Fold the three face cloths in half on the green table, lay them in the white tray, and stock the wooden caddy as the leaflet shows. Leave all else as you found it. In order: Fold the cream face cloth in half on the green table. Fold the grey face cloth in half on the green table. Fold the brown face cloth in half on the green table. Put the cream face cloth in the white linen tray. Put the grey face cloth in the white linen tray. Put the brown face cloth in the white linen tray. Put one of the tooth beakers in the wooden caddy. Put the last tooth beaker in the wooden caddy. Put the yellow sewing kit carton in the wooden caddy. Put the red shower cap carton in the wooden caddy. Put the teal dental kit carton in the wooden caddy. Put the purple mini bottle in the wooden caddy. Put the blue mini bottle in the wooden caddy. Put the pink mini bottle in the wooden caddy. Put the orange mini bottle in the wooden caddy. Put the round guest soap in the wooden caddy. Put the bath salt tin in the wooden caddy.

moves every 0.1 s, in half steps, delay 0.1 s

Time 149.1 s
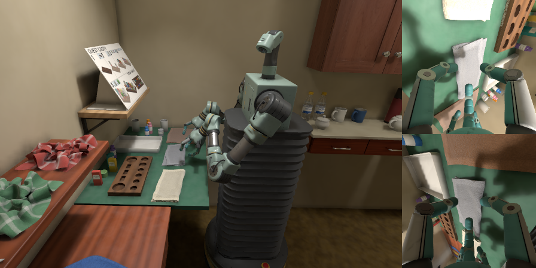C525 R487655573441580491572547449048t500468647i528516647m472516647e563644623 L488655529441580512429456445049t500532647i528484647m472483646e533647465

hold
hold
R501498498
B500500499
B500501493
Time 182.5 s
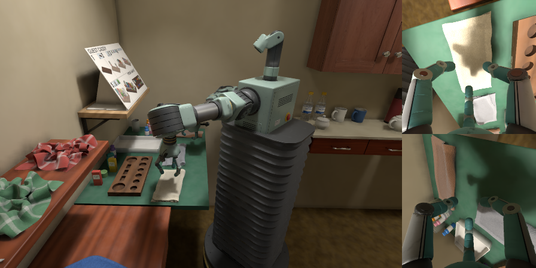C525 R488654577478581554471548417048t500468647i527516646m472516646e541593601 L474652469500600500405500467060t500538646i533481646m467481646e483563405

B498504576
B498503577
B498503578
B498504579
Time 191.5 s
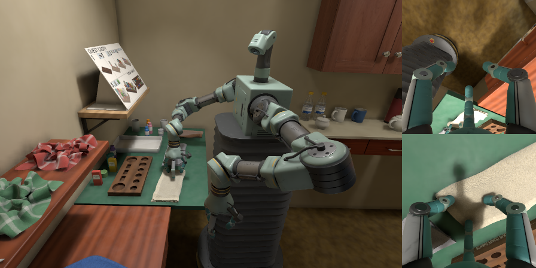C525 R475672497501599487414494449062t500461647i534520646m466519646e483609575 L524652392500600500457500410060t500538646i533481646m467481646e576563355

hold
Rm500502501
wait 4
Rt500503499i497498499m503500500
R504506502t500507498i492495498m508496498
Rt500511498i487492497m513493497
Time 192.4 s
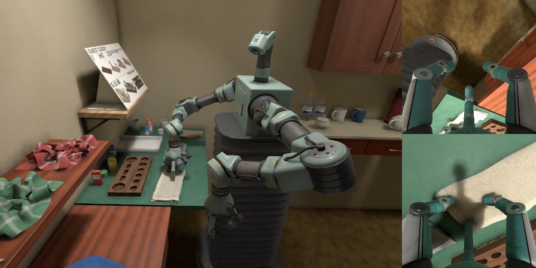C525 R474673497501599487414494449060t500461646i532519646m467518646e483609574 L524652392500600500457500410060t500538646i533481646m467481646e576563355

R504504502t500511498i488493497m514493497
Rt500513497i487493496m515491496
R501502503t500510498i493496498m509494498
R501504503t500506500i498499501m503498500
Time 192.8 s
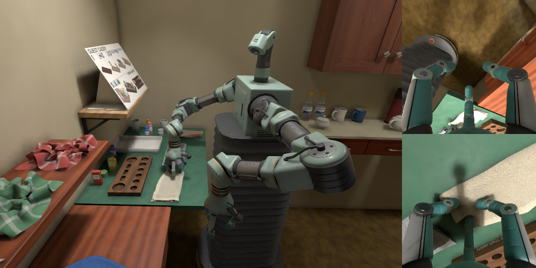C525 R475673498501599487414494449031t500472644i518510642m480511643e483609575 L524652392500600500457500410060t500538646i533481646m467481646e576563355

Rt500502501i502501502m499501502
Rt500500501i504502502m497501502
R501504503t500500501i503502502m497501502
Rt500499501i503502502m496502502
Ri503502502
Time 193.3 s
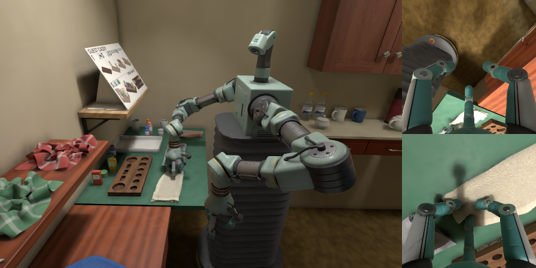C525 R475673498501599487414494448030t500475645i520512645m482511644e483609575 L524652392500600500457500410060t500538646i533481646m467481646e576563355

Rt500498501m495502502
Rt500496502i505502501m493504503
Rt500493502i507504501m490505503
Rt500492502i507504501m490506503
Rt500491502i506504501m489506503
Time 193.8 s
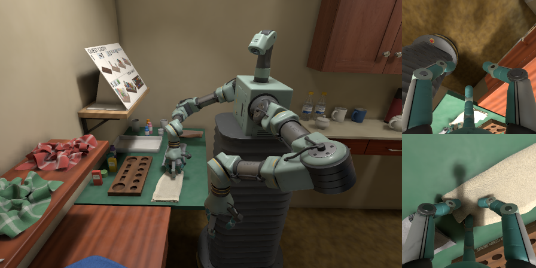C525 R475673497501599487414494448038t500473645i526515646m479512644e483609575 L524652392500600500457500410060t500538646i533481646m467481646e576564355

Rt500491502i503502500m489506503
Rt500490502i501501500m488507503
Rt500489502m487508503
Rt500492502i498499500m489507503
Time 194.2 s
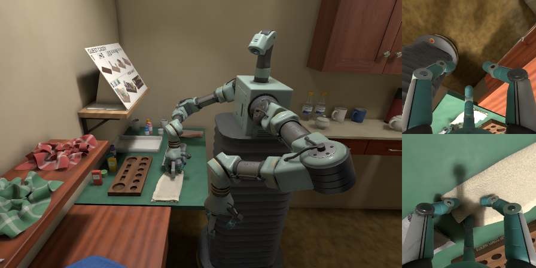C525 R475673497501599487414494449045t500470645i529517646m476514645e483609575 L524652392500600500457500410060t500538646i533481646m467481646e576564355

R503506508t500495502i499499500m494504503
Rt500502500i495497498m502499500
Rt500506499i491495497m507496499
Rt500510497i486492495m512492496
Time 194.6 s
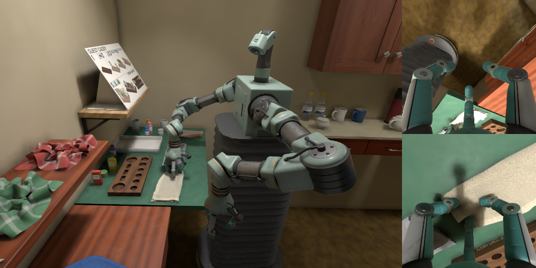C525 R475673497501599487414494449042t500470645i526515646m476514645e483609575 L524652392500600500457500410060t500538646i533481646m467481646e576564355

Rt500511497i487493495m513491495
R502504505t500514496i487492494m515490493
R500504504t500510497i492495497m510494496
Rt500508498i495497499m506496498
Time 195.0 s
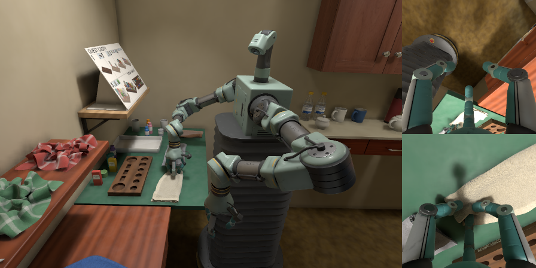C525 R475674498501599487414494449013t500482643i512506640m490507640e484610575 L524652393500600500457500410060t500538646i533481646m467481646e576564355

R500502504t500503500i499500501m502498500
R500504504t500501501i501502502m499500502
Rt500499502i503503503m497501503
hold
Ri504503503m496501503
R499506506t500502501i499500501m500499501
Rt500502500i499500500
R499504506t500506498i494497497m505496498
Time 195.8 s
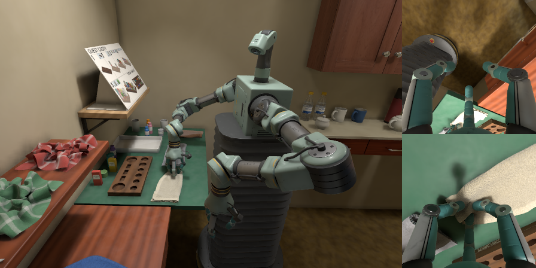C525 R475674498501599487414494448015t500483644i514508644m489507643e484610576 L524652392500600500457500410060t500538646i533481646m467481646e576564355

Rt500507497i492496496m507495496
R498506508t500512495i486493493m512492493
Rt500513494i486492491m514491491
R500504509t500517492i481490488m518488488
Rt500517491i480489486m519487486
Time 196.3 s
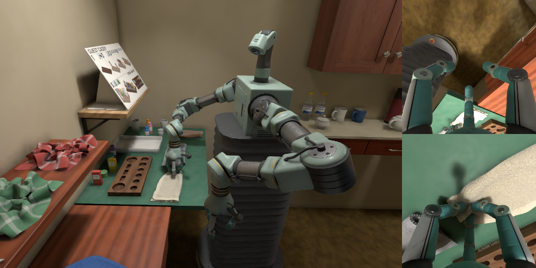C525 R475674499501599487414494449010t500485644i511506643m491507642e484610576 L524652392500600500457500410060t500538646i533481646m467481646e576564355

R500506509t500517491m520487486
Rt500517491
Ri480489486
R500506509
hold
R499506511
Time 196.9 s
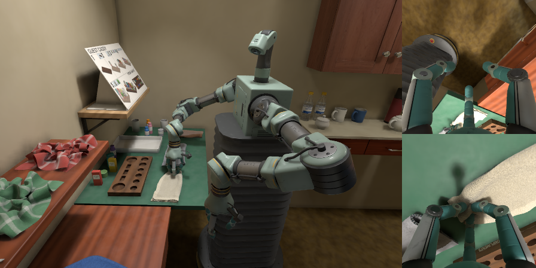C525 R475674499501599486414494449009t500487643i511506643m492507642e484610577 L524652392500600500457500410060t500538646i533481646m467481646e576564355

hold
hold
R499508511i479488486
hold
R499506511
hold
Rm520486485
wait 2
R500492504504500502500
R500482504510500503500
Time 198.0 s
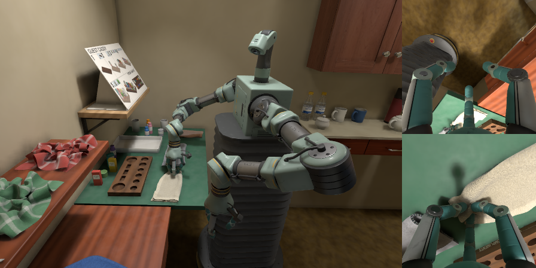C525 R475674499501599486414494449008t500487643i511506643m492507643e484610577 L524652392500600500457500410060t500538646i533481646m467481646e576564355

R500464500516500504500
R502448496519500503500t500517491i479488485
R502436492522496505500m520486485
R502432492524492505500
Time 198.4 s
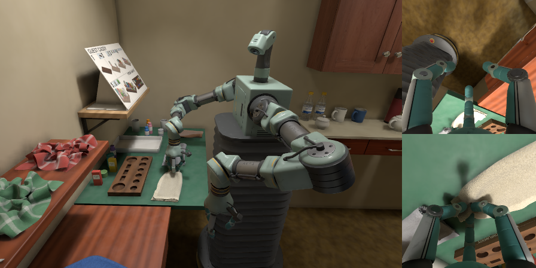C525 R474667499499600496415498448008t500487644i510506643m492507643e479601571 L524652393500600500457500410060t500538646i533481646m467481646e576563355

R502432492527488505500
R501432494525488504500t500518490i479488485m521486484
R501432494525488504500
R501432494525488504500e481422435
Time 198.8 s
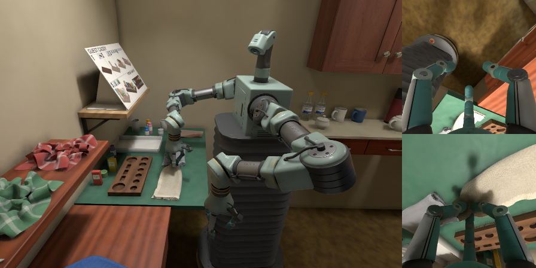C525 R474657498497600509418503443008t500487644i510506643m492506643e474591564 L524652392500600500457500410060t500538646i533481646m467481646e576563355

R502432492527488505500i479488485e487426433
R504434493527488505500e492428431
R503444495522490505500e496436446
R504458497516492504500
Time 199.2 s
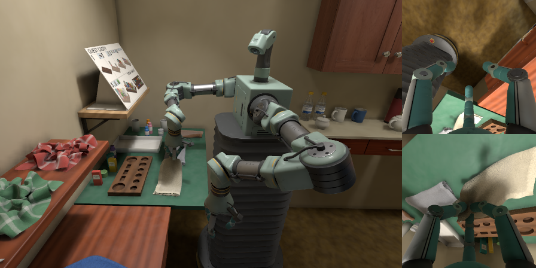C525 R474645497493596526422511438007t500487644i510506643m491506643e472575551 L524652392500600500457500410060t500538646i533481646m467481646e576563355

R503472499510494503500
hold
hold
hold
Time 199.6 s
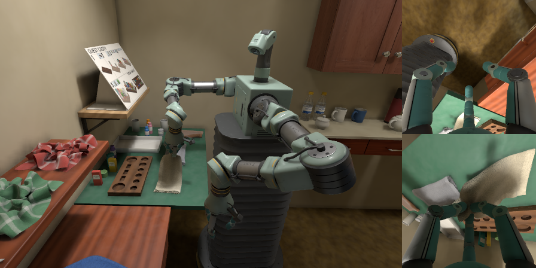C525 R474642497491595530424512436007t500487644i509505643m491506643e472571548 L524652392500600500457500410060t500538646i533481646m467481646e576563355

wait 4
R504500502
hold
hold
hold
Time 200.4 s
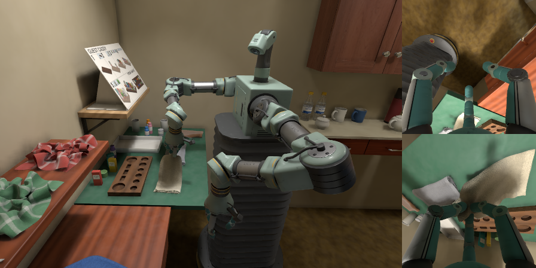C525 R474642497491595530424512436007t500487644i509505643m491506643e472571548 L524652392500600500457500410060t500538646i533481646m467481646e576563355

R501482507502494501500
R498464513505488503500
R495440522509478504500
R494424530511472505500
R494412535513466506500e505430512
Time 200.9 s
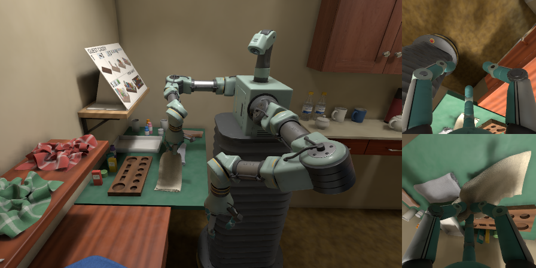C525 R474637498488594531428513432007t500487644i509506643m491506644e472566548 L524652392500600500457500410060t500538646i533481646m467481646e576563355

R493408537514464507500e507428517
R493408537514464507500e511430514
R492410538514464507500e512432520
R489420544513466506500m523487483
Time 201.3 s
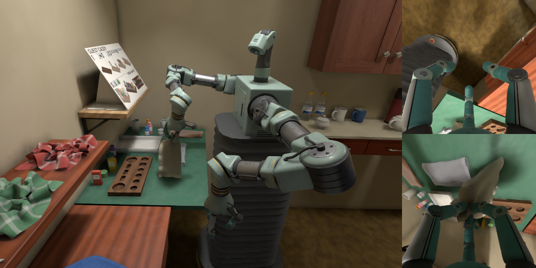C525 R472621505476591535444517419007t500487644i508506643m490506644e473551552 L524652392500600500457500410060t500538646i533481646m467481646e576563355

R487432552512464508500
R481454564510464507500
R477470576507462508500
R476482584505464507500e506524599
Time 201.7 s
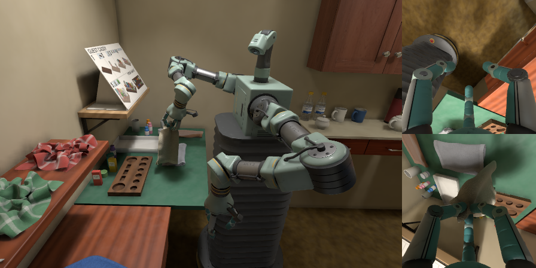C525 R469610513465587534462520410007t500487644i508506642m490505644e475545563 L524652392500600500457500410060t500538646i533481646m467481646e576563355

R474488588504464509500
R474490588504464509500
R473490589506462510500
R474488588506462510500e530564623
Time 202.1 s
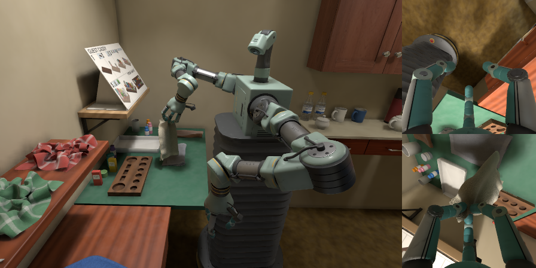C525 R464608526456585529479521405007t500487644i507506642m489505644e476549577 L524652393500600500457500410060t500538646i533481646m467481646e576563355

R474488588505462507500t500518490
R473490589505464507500m525487482e551576622
R470490590505464507500i482487486e562578621
R469492592504464509500
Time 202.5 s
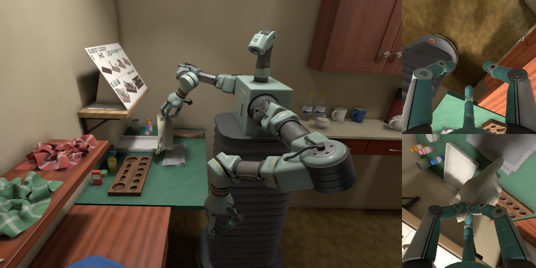C525 R459607540446582520499523403007t500487644i507506642m489505645e483560598 L524652392500600500457500410060t500538646i533481646m467481646e576563355

R471494593506464510500
R469498597507466508500t500518489
R468498598507466508500
R467498597508466506500
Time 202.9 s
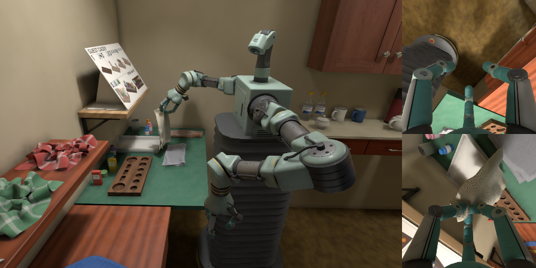C525 R454606555440579511518527405007t500487644i506506642m488505645e496575617 L524652392500600500457500410060t500538646i533481646m467481646e576563355

R468498596507468508500
R472496582507472508500
R479496563505478507500
R488496537503484504500i483487486
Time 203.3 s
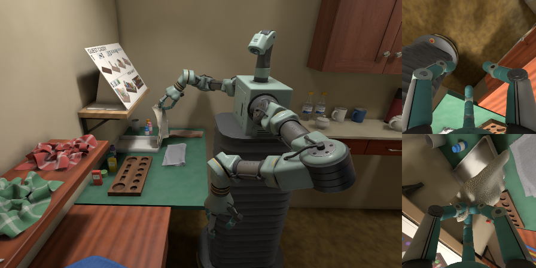C525 R448606571436576502533531411007t500488644i506507642m488504645e514583630 L524652393500600500457500410060t500538646i533481646m467481646e576563355

R496498516502492501500t500518490
hold
hold
Rm527487481
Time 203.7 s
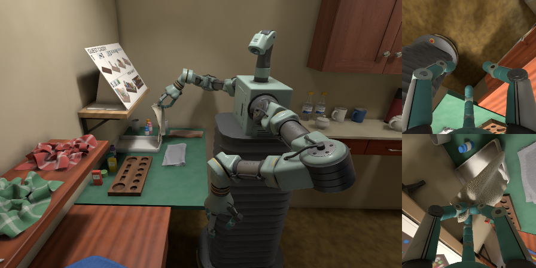C525 R446606576434576499539533414007t500488644i505507642m488504645e519583633 L524652393500600500457500410060t500538646i533481646m467481646e576563355

hold
hold
hold
hold
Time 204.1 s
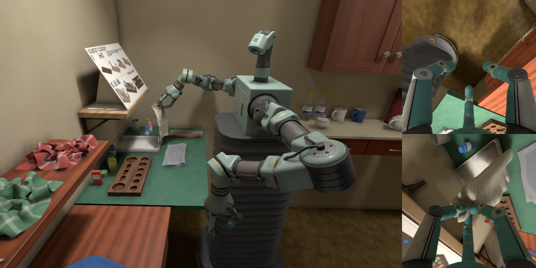C525 R446606576434576499539533414007t500488644i505507642m488505645e519583633 L524652393500600500457500410060t500538646i533481646m467481646e576563355

hold
hold
hold
hold
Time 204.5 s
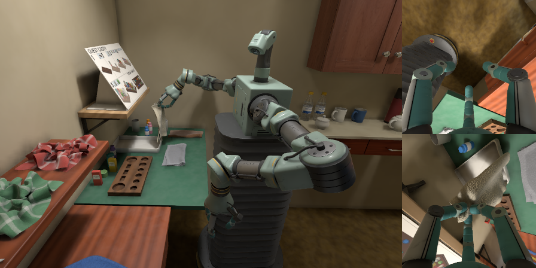C525 R446606576434576499539533414007t500488644i505507642m488505645e519583633 L524652393500600500457500410060t500538646i533481646m467481646e576563355

hold
hold
hold
hold
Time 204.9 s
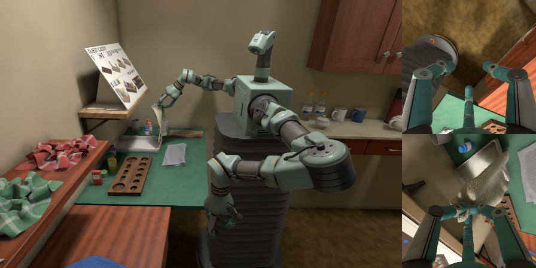C525 R446606576434576499539533414007t500488644i505507642m488505645e519583633 L524652393500600500457500410060t500538646i533481646m467481646e576563355

hold
hold
hold
hold
